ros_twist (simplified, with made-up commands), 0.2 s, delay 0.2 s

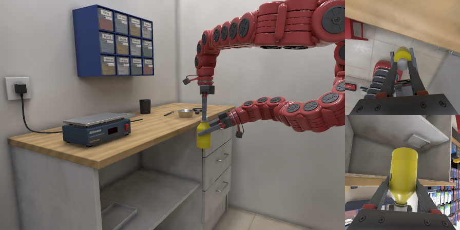R 625 -86 775, 82 43 -39, -46 89 0, 58. L 610 -94 843, 0 2 -100, 37 -93 -1, 29. Camera 200 841 1025, 51 -84 -17, -85 -52 -1

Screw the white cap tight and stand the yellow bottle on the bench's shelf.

right_twist: {linear: {x: 0.000, y: 0.001, z: 0.002}, angular: {x: 0.00, y: 0.00, z: -0.02}}
right_gripper: {position: 0.054}
left_twist: {linear: {x: -0.001, y: 0.001, z: 0.000}, angular: {x: 0.00, y: 0.01, z: 0.01}}
left_gripper: {position: 0.050}
